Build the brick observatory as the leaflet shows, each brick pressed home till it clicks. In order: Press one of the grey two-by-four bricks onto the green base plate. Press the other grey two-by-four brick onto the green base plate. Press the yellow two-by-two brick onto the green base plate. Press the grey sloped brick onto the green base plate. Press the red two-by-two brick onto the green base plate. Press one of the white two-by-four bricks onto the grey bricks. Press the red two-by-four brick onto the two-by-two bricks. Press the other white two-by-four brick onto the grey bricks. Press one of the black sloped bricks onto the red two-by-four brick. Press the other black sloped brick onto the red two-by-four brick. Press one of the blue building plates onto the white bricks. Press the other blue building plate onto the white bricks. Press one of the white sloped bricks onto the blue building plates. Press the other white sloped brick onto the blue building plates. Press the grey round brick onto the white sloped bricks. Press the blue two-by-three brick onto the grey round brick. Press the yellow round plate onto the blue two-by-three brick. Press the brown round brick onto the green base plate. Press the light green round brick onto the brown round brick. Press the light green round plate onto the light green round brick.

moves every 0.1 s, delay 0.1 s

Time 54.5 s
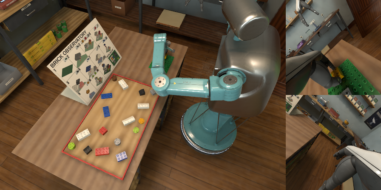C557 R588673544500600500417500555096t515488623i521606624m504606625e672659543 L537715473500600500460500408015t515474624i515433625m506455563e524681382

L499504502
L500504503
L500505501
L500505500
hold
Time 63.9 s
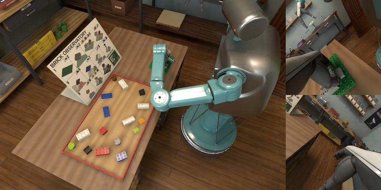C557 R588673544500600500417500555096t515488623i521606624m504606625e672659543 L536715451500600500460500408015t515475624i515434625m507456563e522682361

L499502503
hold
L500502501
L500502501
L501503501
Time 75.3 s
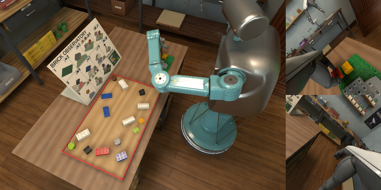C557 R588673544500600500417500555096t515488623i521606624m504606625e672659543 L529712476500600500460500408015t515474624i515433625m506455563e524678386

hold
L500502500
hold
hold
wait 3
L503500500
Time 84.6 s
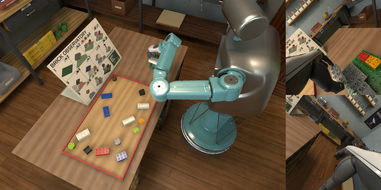C557 R588673544500600500417500555096t515488623i521606624m504606625e672659543 L522706455500600501589500453039t515490624i515418625m506455563e521675375

L523507519500494500500e506496530
L511510510500497500500e502493513
L503509503e500495502
L500505500
hold
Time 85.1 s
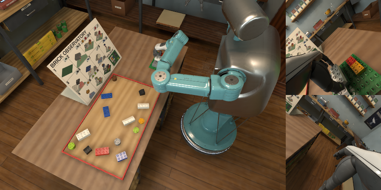C557 R588673544500600500417500555096t515488623i521606624m504606625e672659543 L528710460500600500591500459039t515490624i515418625m506455563e522673383

hold
L500500500
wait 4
L500501501500499500500
L500502502e499494503
L499503501499499500500e498490502
L498503500e499491500
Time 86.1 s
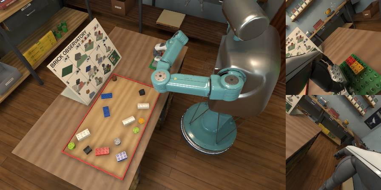C557 R588673544500600500417500555096t515488623i521606624m504606625e672659543 L528710461500600500591500460039t515490624i515418625m506455563e522671384

L498503500
L498504499
L499505499
L500506500
L500506500500500500500
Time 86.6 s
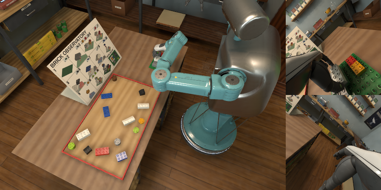C557 R588673544500600500417500555096t515488623i521606624m504606625e672659543 L527711461500600500592500460039t515491624i515418625m506455563e522671383

hold
hold
L500508500t503471495i502527495
L500512500t503469494i502529494
L500515500
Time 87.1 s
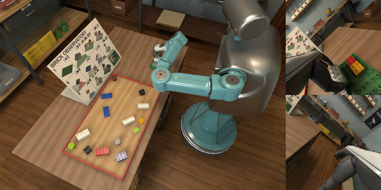C557 R588673544500600500417500555096t515488623i521606624m504606625e672659543 L527712461500600501592501460039t515490624i515418625m506455563e522671383

L500516499
L500514499
L500514499499500500500
Lt503469495
L500513499
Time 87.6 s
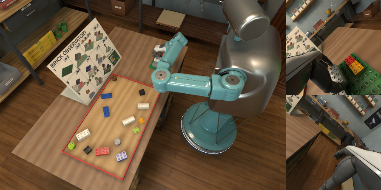C557 R588673544500600500417500555096t515488623i521606624m504606625e672659543 L527713461499600501592501460039t514491624i514419625m506455563e522672383

Lt503470496i504527495
L500509499t501485499i502514499
L500503499498500498500t501500500i499500500
L500500499t500501500i499499500
L500500500t500501500i500499500
L500499500t499501500i500499500
L500498500t500502500i500498500
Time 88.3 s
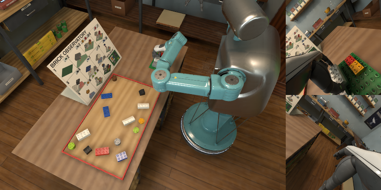C557 R588673544500600500417500555096t515488623i521606624m504606625e672659543 L527713461501600499592499460043t515493624i514416625m506455563e522672383

L500494500t500505500i500493500m500501504
L500488500t501503500i501494500m500502507
L497486492499499500500m500502507
L490488478499497500500i501498500m500500506e494491481
L483493465500496500500m500499505e492494465
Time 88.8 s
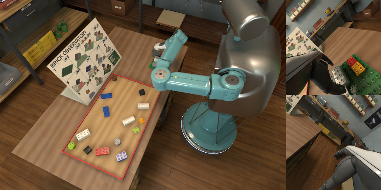C557 R588673544500600500417500555096t515488623i521606624m504606625e672659543 L526708459501600499592499461048t515497624i514410625m506457570e521669380

L477497456500495500500t500500501e493498455
L476500452500495500500e496500450
L475500451500495500500e500500448
L475500451500495500500e504499448
L476500450499494500500e508498449
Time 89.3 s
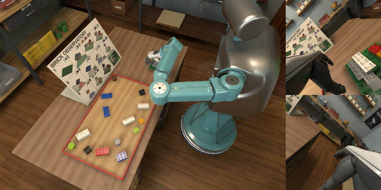C557 R588673544500600500417500555096t515488623i521606624m504606625e672659543 L514706435500600500595499469049t515497625i515409625m506456574e519668354

L476501450499494500500e511498450
L476500450500495500500e515497451
L475501451500495499500e518497452
L475500451500494500500e520496456
L475500450499494500500e522495459
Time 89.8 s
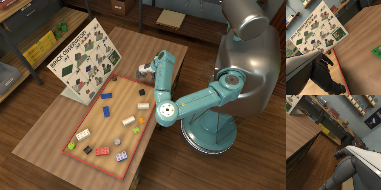C557 R588673544500600500417500555096t515488623i521606624m504606625e672659543 L501707409501600500598499478049t515497625i515409625m506456574e527667328

L476500450499495500500
L476500451500495500500
L476500451500494500500
L475500451500494500500
L475500450500494500500
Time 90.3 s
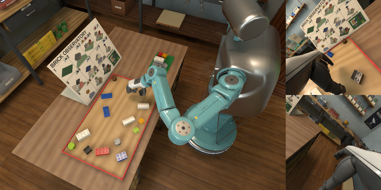C557 R588673544500600500417500555096t515488623i521606624m504606625e672659543 L488706383501600499599499488049t515497625i515409625m506456574e540664311

L475500450500495500500
L475500450500495501500
L476500451500494501500
L476500451500494500500
L475500450499495500500
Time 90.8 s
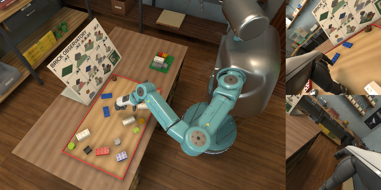C557 R588673544500600500417500555096t515488623i521606624m504606625e672659543 L475706357501600500600499498049t515497625i515409625m506456574e549662303

L475501450499495500500
L476501451500494500500
L476500451500494501500
L476499450500495501500
L476500450499495501500
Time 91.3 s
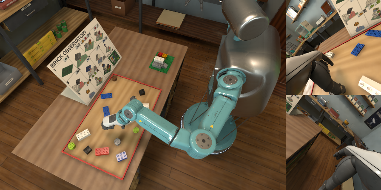C557 R588673544500600500417500555096t515488623i521606624m504606625e672659543 L461707331501600500600499508049t515497625i515409625m506456574e551662301

L477503455499495500500e492499506
L481505463500495500500
L486506474
L493509485499498501500
L497508495
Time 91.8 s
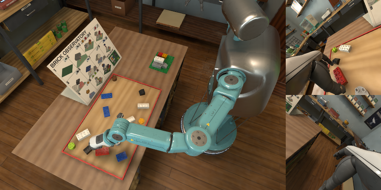C557 R588673544500600500417500555096t515488623i521606624m504606625e672659543 L452709312502600500599498515049t515497625i515409625m506456574e547662304

L499505499
hold
hold
hold
L500501500500501500500
L500502500501502501500
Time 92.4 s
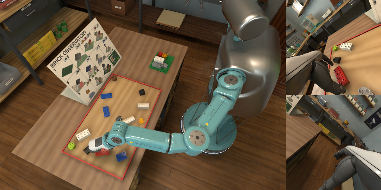C557 R588673544500600500417500555096t515488623i521606624m504606625e672659543 L451711311501600499599499515049t515497625i515409625m506456574e547663305

L500508500501502501500
L500514501
L499514501
L500510500t500499500i500504501
L500505500t500494500i500510501
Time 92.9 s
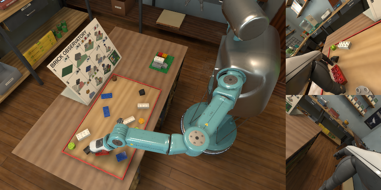C557 R588673544500600500417500555096t515488623i521606624m504606625e672659543 L451716312500600500599500513049t515497625i515409625m506456574e547664304

L500502500t500490499i500513500
L500501500t500490500
Lt500499500i501500500
Lt500493500i501507500m500500498
Lt501485499i502514499m500500497
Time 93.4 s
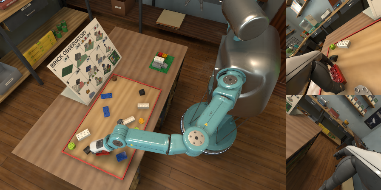C557 R588673544500600500417500555096t515488623i521606624m504606625e672659543 L451717312500600500599500513041t515492625i515417626m506456574e547664304

Lt501482499i501517498m500500497
Lt501480498i501519497m500500497
Li501519497m500500497
Lm500500497
Lm500500497
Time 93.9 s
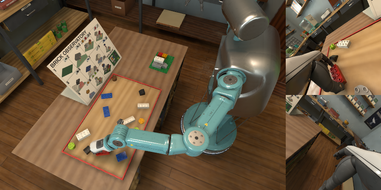C557 R588673544500600500417500555096t515488623i521606624m504606625e672659543 L451717312500600500599500513039t515491624i515418625m506456569e547664304

L500498500
L500495500m500500497
L500487501
L501477502m500500497
L506471512500502500500
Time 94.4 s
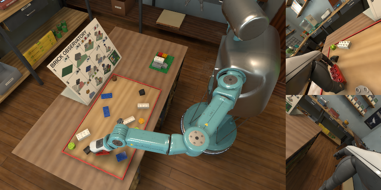C557 R588673544500600500417500555096t515488623i521606624m504606625e672659543 L451713312500600500599500513039t515491624i515418625m506456565e547663304

L514470528500503500500
L520476541500504500500m500499499
L523485547500504500500
L525494550500505500500
L525498551500505499500
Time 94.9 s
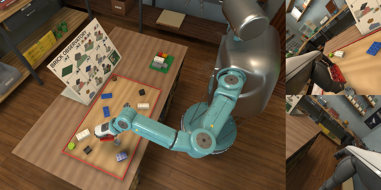C557 R588673544500600500417500555096t515488623i521606624m504606625e672659543 L460701329499600500600501507039t515491624i515418625m506455563e551661301

L525499552501505499500
L525500552501505499500
L526501551500505499500
L526501551500505499500e489499508
Re499501501 L525500551500505500500
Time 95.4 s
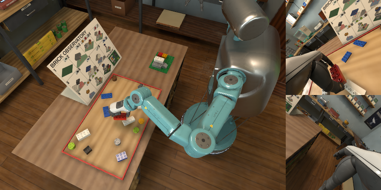C557 R588673544500600500417500555096t515488623i521606624m504606625e672659543 L474701356500600499600500499039t515491624i515418625m506455563e548661303

L525500551500505500500
L525501551501505499500
L525500551501505499500
L525500551500505500500e475501526
L525500551500505500500
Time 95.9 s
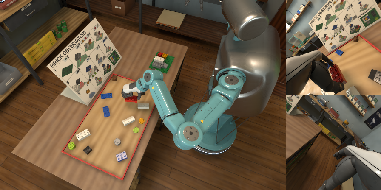C557 R588673544500600500417500555096t515488623i521606624m504606625e672659543 L487701383500600500599500490039t515491624i515418625m506455563e537663314

L525500551500505499500
L525500551500505499500
L525500551500505500500
L525500551500505500500e478501545
L525500551500505500500e480499547
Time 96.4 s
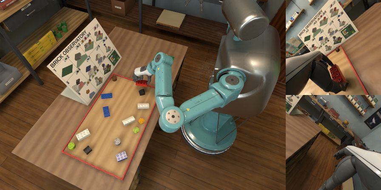C557 R588673544500600500417500555096t515488623i521606624m504606625e672659543 L501701409500600500598500481039t515491624i515418625m506455563e524665335

L525500551501505500500e484500550
L526501551500505499500e487501552
L525499551500505500500
L525499551500505500500
L525500550501505500500e499497553
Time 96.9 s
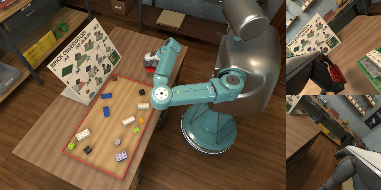C557 R588673544500600500417500555096t515488623i521606624m504606625e672659543 L514701436500600500596500472039t515491624i515418625m506455563e518665362

L526500550501505500500e502487551
L526500551501505500500e506483550
L525501551500506500500e510481549
L525504550500505500500e514487548
L522509545501504500500e515498542
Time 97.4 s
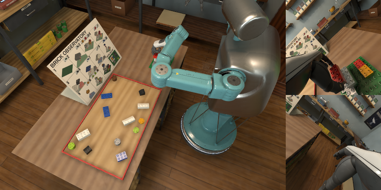C557 R588673544500600500417500555096t515488623i521606624m504606625e672659543 L528701463500600499593500464039t515491624i515418625m506455563e523658389

L518516536501504500500e513507533
L511520523
L505517511
L501511502
L500505499
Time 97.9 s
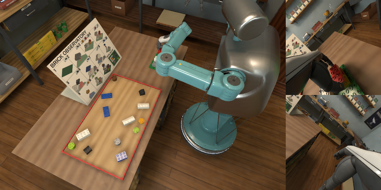C557 R588673544500600500417500555096t515488623i521606624m504606625e672659543 L535709476500600500592500460039t515491624i515418625m506455563e527661399

hold
L500500500
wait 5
L500501500
hold
L499502500
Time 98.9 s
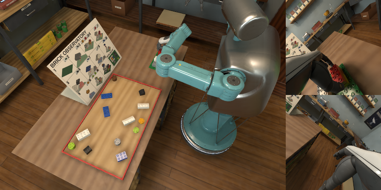C557 R588673544500600500417500555096t515488623i521606624m504606625e672659543 L535710476500600500592500460039t515491624i515418625m506455563e527662399

L498503500
L497504499
L497505499
L499505500
L500505500
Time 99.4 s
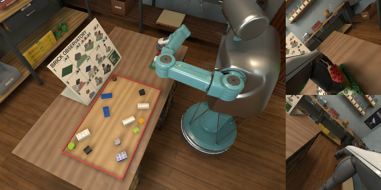C557 R588673544500600500417500555096t515488623i521606624m504606625e672659543 L534711476500600500592500460040t515491624i515419625m506455563e527663398

L501505500
hold
hold
L500508499t502472496i503527495
L500511499t502470495i503528494
L500514499t502469495i503529494
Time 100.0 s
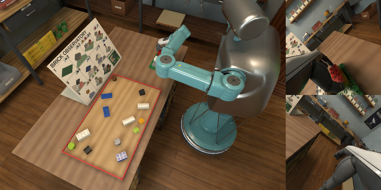C557 R588673544500600500417500555096t515488623i521606624m504606625e672659543 L534712476500600501592501460039t515491624i514419625m506455563e527663398

L500515499
L500514499
hold
hold
L500506499t502477497i503522497
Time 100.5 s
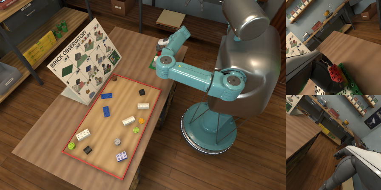C557 R588673544500600500417500555096t515488623i521606624m504606625e672659543 L534713476499600501592501460039t514491624i514419625m506455563e527664398

L500500499498500499500t500492500i501507500
L500500500t500501500i500499500
L500500500t500501500
L500499499t500501500i500498500
L500498500t500502500i500498500
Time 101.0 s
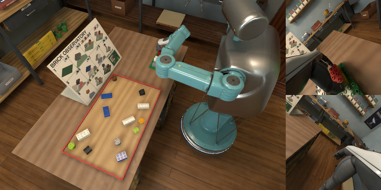C557 R588673544500600500417500555096t515488623i521606624m504606625e672659543 L534713476500600499591500460043t515493624i514416625m506455563e527664398

L500493500t500505500i500493500m500500502
L500487500m500501506e500490500
L500480500t500502500i501496500m500502507e500485500
L500476500t500499500i501500500m500501507
L500479500m500500506
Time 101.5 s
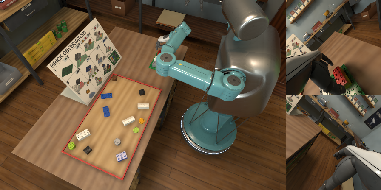C557 R588673544500600500417500555096t515488623i521606624m504606625e672659543 L534705476500600499592500460049t515497624i514410625m506457570e527659398

L500486500
L500493500
hold
hold
B501501500
B506507498
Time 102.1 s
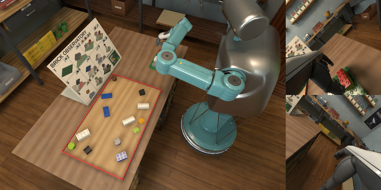C557 R588673544500600500417500555096t515488623i521606624m504606625e672659543 L534701476500600499592499460048t514496624i515411625m506456574e527657398

B516519496
B525530494
B529535493
B527533494
B520525495
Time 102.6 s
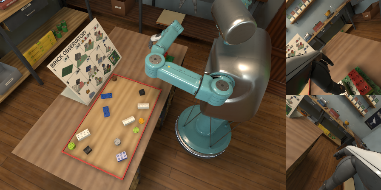C557 R573673536500600500418500557096t515488623i521606624m504606625e657659534 L518701469500600499591499458048t514496624i515411625m506456574e509657392

B510512497
hold
hold
hold
hold
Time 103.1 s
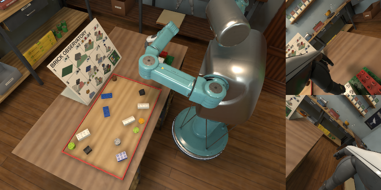C557 R571673535500600500418500558096t515488623i521606624m504606625e655659532 L515701468500600499590499457048t514496624i515411625m506456574e506657391

hold
hold
L497497494500499500500t501501500i501498500
L492494487501497500500
L485494477501495501500
L479497468500493501500
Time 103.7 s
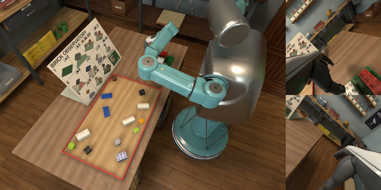C557 R571673535500600500418500558096t515488623i521606624m504606625e655659532 L513699464500600500592500460049t515497624i515409625m506456574e503656386

L474499460500491500500
L470500454500490499500e487499458
L468500452499490500500
L468500452499490500500
L469500452499489500500
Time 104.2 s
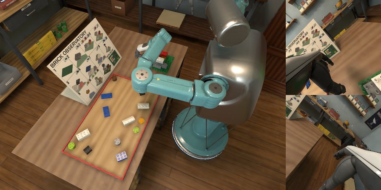C557 R571673535500600500418500558096t515488623i521606624m504606625e655659532 L498699442500600500597501475049t515497624i516409625m506456574e497657364

L469500451500489500500e498500454
L469500452500489500500e501499454
L468500452499489500500e503500455
L468500452499490500500e506501457
L468500452499490500500e508501459
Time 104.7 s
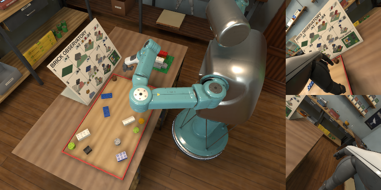C557 R571673535500600500418500558096t515488623i521606624m504606625e654659532 L481699417500600500600500495049t515497624i516409625m506456574e498657340

L469500452500489500500e511501460
L469500452500489500500e512501464
L469500452500489500500e513501467
L468500452499489500500e513501470
L468500452500490500500e513500474
